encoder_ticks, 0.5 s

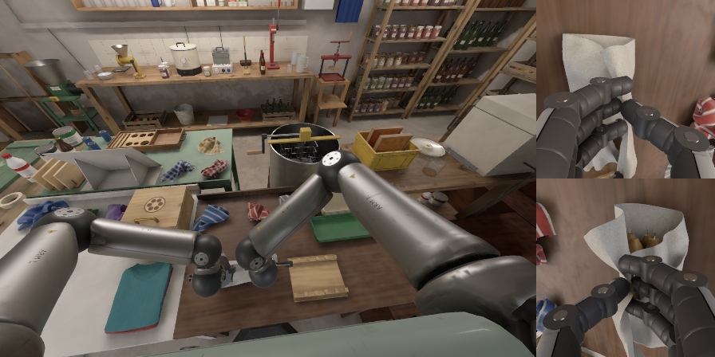R joints 80 -1 -125 113 -73 -45 27, 374 -13 104, 41 0 -91, -91 -2 -41, 0, tips 0 -5 143, 23 3 144, 0 11 147, -23 4 145. L joints 66 31 -112 125 -75 -60 5, 369 127 107, 40 0 -92, 92 0 40, 0, tips 0 5 142, 23 -3 144, 0 -11 147, -23 -4 144. Torso joints 890. Base. Camera 135 -8 817, 68 -8 -73, -11 -99 0
2957,2041,623,3338,1218,1540,2358,0,0,-5,143,23,3,144,0,11,147,-23,4,145,2801,2399,779,3471,1190,1367,2100,0,0,5,142,23,-3,144,0,-11,147,-23,-4,144,890,0,0,2048

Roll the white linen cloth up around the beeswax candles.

2891,1961,558,3313,1128,1437,2513,0,0,0,141,23,4,144,0,3,144,-23,3,144,2705,2390,760,3457,1188,1193,2115,0,0,1,140,23,-3,144,0,-4,144,-23,-4,145,890,0,0,2048
